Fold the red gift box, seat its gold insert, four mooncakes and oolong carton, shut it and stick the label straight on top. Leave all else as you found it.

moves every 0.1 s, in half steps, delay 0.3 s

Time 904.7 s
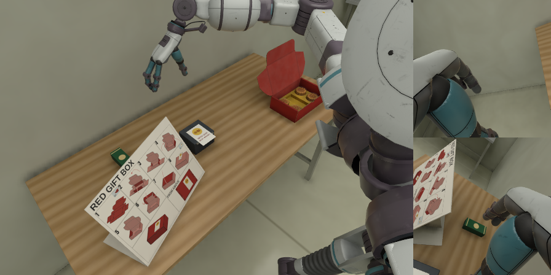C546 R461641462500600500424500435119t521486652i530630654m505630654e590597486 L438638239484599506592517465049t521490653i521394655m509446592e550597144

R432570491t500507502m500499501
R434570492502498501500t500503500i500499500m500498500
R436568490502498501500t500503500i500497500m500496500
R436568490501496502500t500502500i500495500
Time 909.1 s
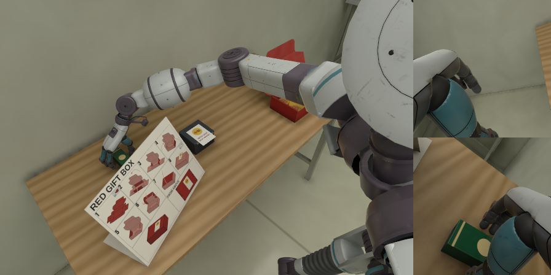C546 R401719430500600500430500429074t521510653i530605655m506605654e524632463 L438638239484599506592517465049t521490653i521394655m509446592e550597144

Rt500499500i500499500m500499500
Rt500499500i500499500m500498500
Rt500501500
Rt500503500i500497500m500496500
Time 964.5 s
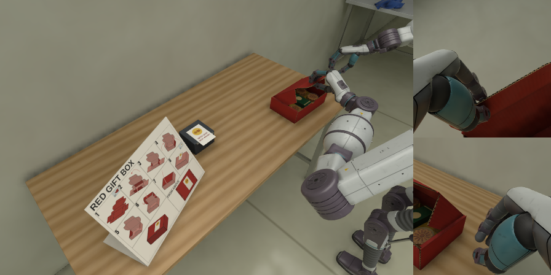C546 R663694552466593489417476550013t522542653i530575654m506577654e814621540 L618677501455553572528585455000t522450652i530431654m506431653e584673354

R459504522515468483500t500502499i500499500m500500501e430484534
R443510524517468484500t500499501i500501501m500500501
R437514526519468485500t499501501i500498501m500496501
R432514527519468485500m500495500
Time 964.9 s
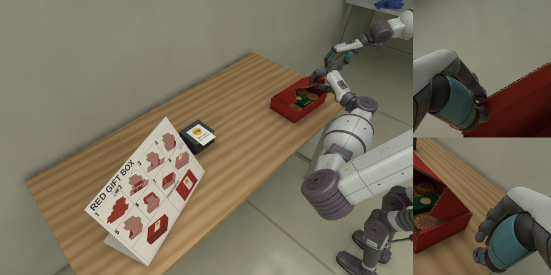C546 R659694556479597491406483530011t522543652i530574654m506576654e807617545 L618677501455553572528585455000t522450652i530431654m506431653e584673354

R432512527519468485500t500503499i500497499m500498499
R433514525519468485500t501511496i500493497m500497498
R433514525521468485500t500502500i500497500m500497500e401494520 Lt500490497i500510497m500501500
R433516523521470485500t500500501
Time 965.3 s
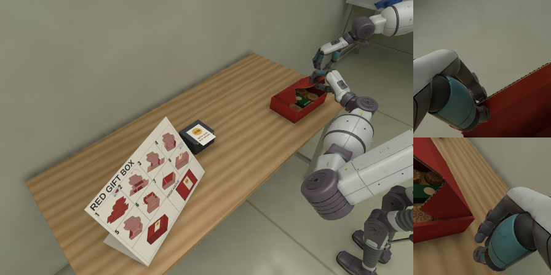C546 R645698562493600501400493503006t521545653i530571654m506572654e785617553 L618677501455553572528585455000t522450652i530431654m506431653e584673354

R431514518520470487500i500499501m500497501
R430520499518474488500t500502501i500496500m500496500
R425524477515478492500i500496500m500495500
R422530453514482494500t500501500i500499500m500499500e409510497
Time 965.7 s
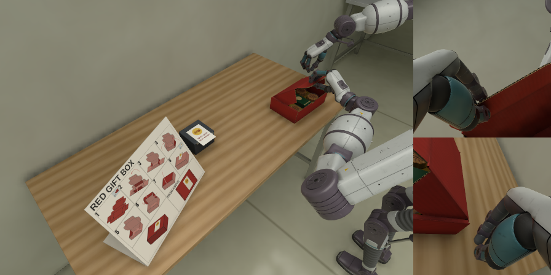C546 R632701567501599514402504481000t522548653i530568654m506569654e765616556 L618677501455553572528585455000t522451653i530432655m506431653e584673354

R420534438513484497500t501508497i500494498m500497499e410510493
R422532430513486499500t502517494i499489496m500495498e418512489
R431530435511488499500t502518494i499488496m500494498e427516488
R447524444508492500500t501509497i500493497m500498499e443514488
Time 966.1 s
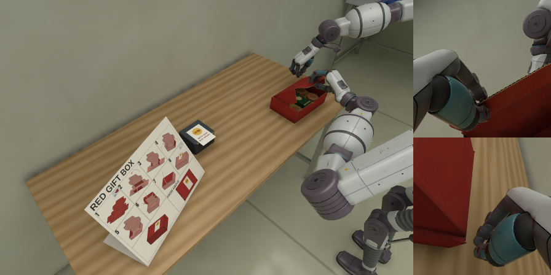C546 R618706561504597523406511469000t521549653i530566655m506566654e751618556 L618677501455553572528585455000t522451653i530432655m506431653e584673354

R465518455506494502500t501500500i500498499m500502501
R478508467i500498499m500501500
R487508471t500501499m500501500
R489506474
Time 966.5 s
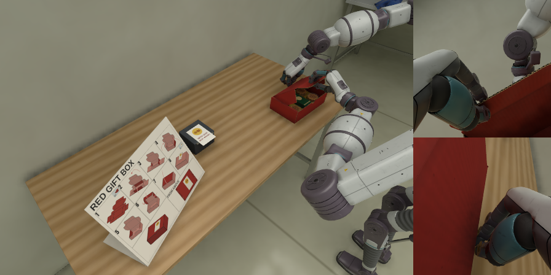C546 R604711548502595530408514463000t521552653i530565655m506563654e734621554 L618677501455553572528585455000t522451653i530432655m506431653e584673354

R490506470t502510496i500493497m500498499
Rt504519493i500487495m500495498
R500506485t505523491i499486494m501494497
Rt505522492
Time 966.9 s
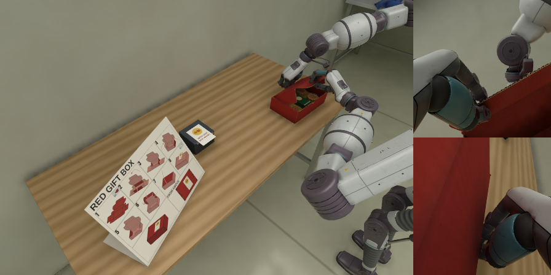C546 R601712544501595531408514462000t519551652i530564654m506564653e731623553 L618677501455553572528585455000t522451653i530432655m506432653e584673353

hold
Ri500486494 L497506503499500502500
L500516500509500507500
Rm500494497 L503528497518500511500
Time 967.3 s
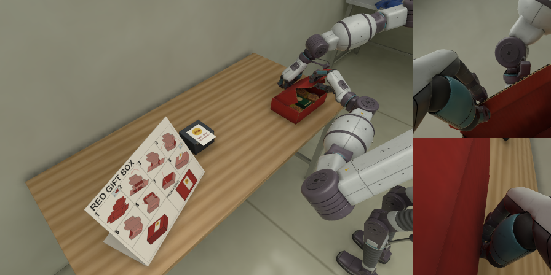C546 R601712543501595530408513462000t518553652i529563654m506563653e731623553 L618677500455553572528585456000t522451653i530432655m506432653e584673353

L504538495523500515500e521524491
Ri498487494 L503538497524500517500e519522497
L500540500524500517500e520522502
L497540503524500517500e523524508
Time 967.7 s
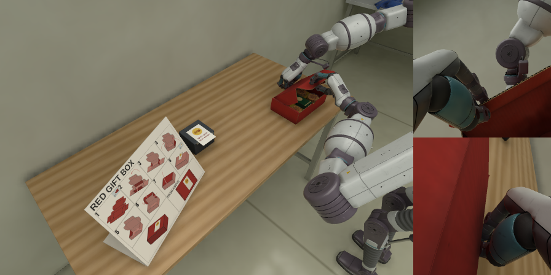C546 R601712543502595530408513463000t519554652i531563654m506563653e730623553 L619680499452542577523591465000t522451653i530432655m506431653e587676351

L496540507523500515500e519524514
L493542510521500514500e517522519
L487540515518500511500t501488496i499508497m500504499e514520525
L484538518512500510500e512516524
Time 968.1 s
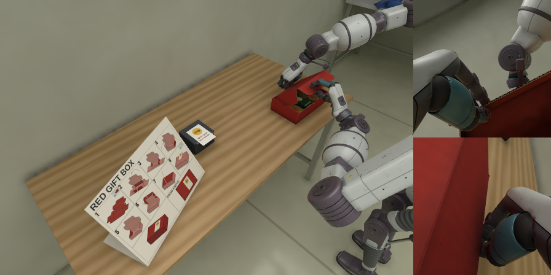C546 R601712543501595530408513463000t519554652i530563654m506563653e731623553 L620685499448524582513597480000t522451653i530432655m506430654e590679351

Ri499486494 L484530518505500504500e507510519
hold
L487516515495500496500
hold
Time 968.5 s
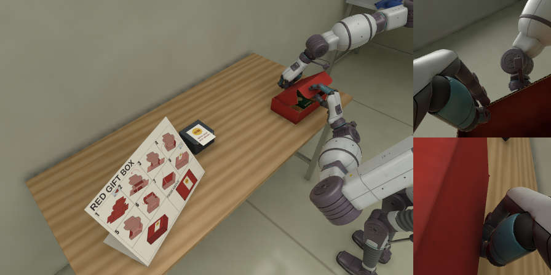C546 R601712543501595531408513463000t519554652i530563654m506563653e730623553 L619689499447506585503600495005t521453653i530430655m505425655e593683355

hold
L490518512t502490496i500508497m501506498
L490522512t500496499i500503499m500502499
L491524510t499500500i499500500m499500500
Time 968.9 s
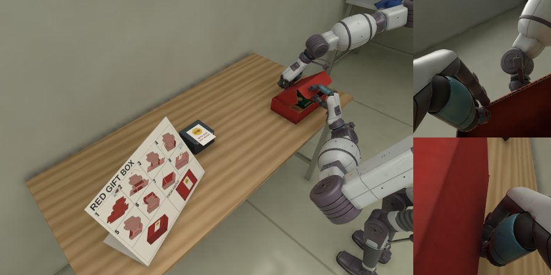C546 R601712543502595531408513463000t518554652i530563654m506563653e730623553 L619689499447505584502600495005t521453653i530430655m505425655e594683356

L493520509t499500500i499500500m500501500
L494518507t500499500i500500499m500502500
L495518505493500494500t501497499i501502499
L495520505t501499499i501501499m500503499
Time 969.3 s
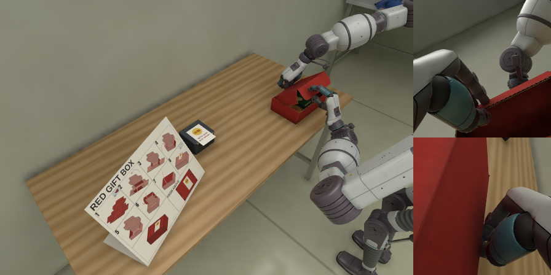C546 R601712543502595530408513463000t518554652i530563654m506563653e730623553 L619692499447506584503600495013t520457654i529427655m505420655e594684356

L495518505493502494500
L495520505491502493500t501503498i500497499m501503498
L495520505490502493500t501501498i500498499m501507497
L496522505486500490500t502504498i500495499m501505497
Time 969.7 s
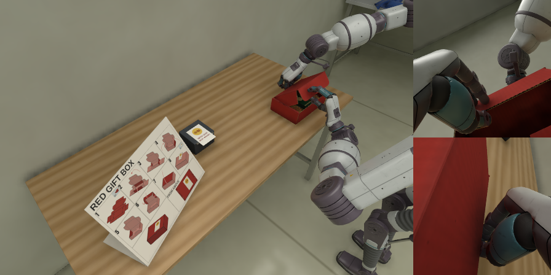C546 R601712543501595531408513463000t518554652i530563654m506563653e731623553 L619694499446508584504600493018t520459654i530425655m505416656e595685355

L497520503481500486500t501503499i500496500
L497520503474502480500t501506499i500493501m501502498
L495518503471502479500t500506501i500494501m501498499e486482484
L496514501469500479500m501496500e485482487
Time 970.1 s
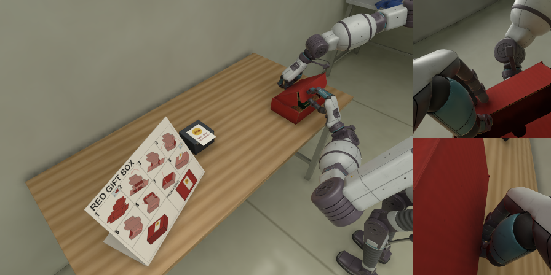C546 R601712543501595531408513463000t519554652i530563654m506563653e731623553 L619698499447516583508599486025t522463652i530422654m505415654e595684354

L498512499468500481500m500496501e484482489
L501516496472502482500t499503501m500497502
L504518495477502485500m500497502
L503516497486502490500t498508502
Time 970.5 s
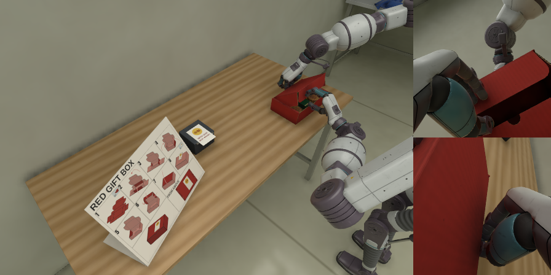C546 R601712542501595531408513463000t519554652i530563654m506563653e731623553 L619702499451542576522591465031t522465652i530415655m507413653e592681351

Lt499512503
Lt499516503m499498501
L498508499498500499500t499518503
R502498494 Lt499520503
